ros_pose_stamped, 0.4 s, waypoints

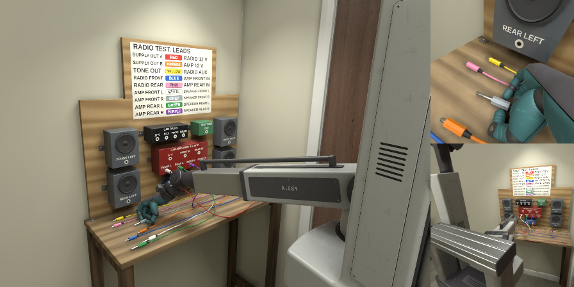R 719 360 847, -23 41 -88, 93 37 -7, 6, tips 18 29 104, 18 65 104, 6 36 86, -9 32 78, -18 33 70. Base. Camera -273 644 1419, 83 -50 -24, -51 -86 2
pose: {position: {x: 0.7191, y: 0.3601, z: 0.8468}, orientation: {x: -0.549, y: -0.799, z: -0.108, w: 0.219}}
gripper: {position: 0.0060}
thumb: {thumb_x: 0.0176, thumb_y: 0.0295, thumb_z: 0.1038}
index: {index_x: 0.0184, index_y: 0.0646, index_z: 0.1036}
middle: {middle_x: 0.0061, middle_y: 0.0363, middle_z: 0.0865}
ring: {ring_x: -0.0086, ring_y: 0.0316, ring_z: 0.0784}
little: {little_x: -0.0185, little_y: 0.0326, little_z: 0.0703}
base: {forward: 0.0000, left: 0.0000, turn_left: 0.000}

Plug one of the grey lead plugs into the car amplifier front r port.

pose: {position: {x: 0.7184, y: 0.3599, z: 0.8445}, orientation: {x: -0.550, y: -0.799, z: -0.106, w: 0.221}}
gripper: {position: 0.0000}
thumb: {thumb_x: 0.0176, thumb_y: 0.0345, thumb_z: 0.1038}
index: {index_x: 0.0184, index_y: 0.0616, index_z: 0.1046}
middle: {middle_x: 0.0062, middle_y: 0.0356, middle_z: 0.0868}
ring: {ring_x: -0.0088, ring_y: 0.0312, ring_z: 0.0776}
little: {little_x: -0.0177, little_y: 0.0326, little_z: 0.0700}
base: {forward: 0.0000, left: -0.0001, turn_left: 0.000}
